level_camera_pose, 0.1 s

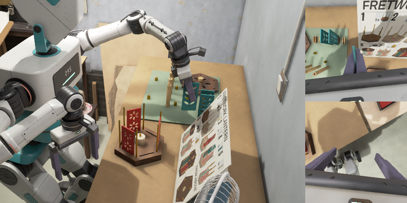R -211 800 795, 0 100 0, -71 0 -70, 128. L 189 745 1132, 34 94 5, 4 4 -100, 3. Base. Camera 948, 2 56 83, 100 -4 0
R447700449500600500429500430128 L547686533534594505504504400003 B500500500

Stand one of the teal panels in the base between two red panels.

L538680525534594507512503401000
